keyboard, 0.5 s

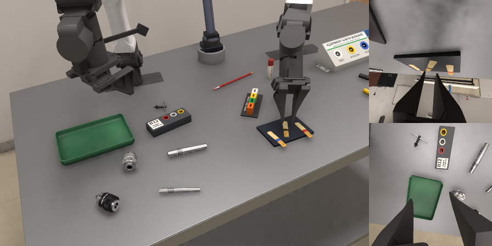R -182 412 692, 4 100 5, 75 0 -67, 75. L 236 533 681, -9 70 -71, 99 0 -13, 22. Camera 566, -4 61 79, 100 6 0

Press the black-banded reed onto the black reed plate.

L> d4 r101 w26 k4 j1 z53
